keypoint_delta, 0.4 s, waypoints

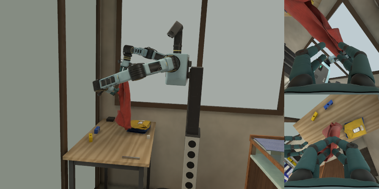R -140 149 1764, -14 99 1, 59 7 80, 0, tips 18 -2 131, 19 7 133, -19 7 132, -19 -9 133. L -198 225 1632, 38 17 91, -62 -68 39, 30, tips 19 23 131, 19 -23 131, -19 -23 131, -19 23 131. Base. Camera 1450, 1 16 99, 100 -4 0

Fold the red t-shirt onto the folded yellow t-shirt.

R507500493501500500500499500t500526482i500460468m500461470r500542468 L486493520523505493543480474t500500500i500499500m500500500r500501500 B500500500
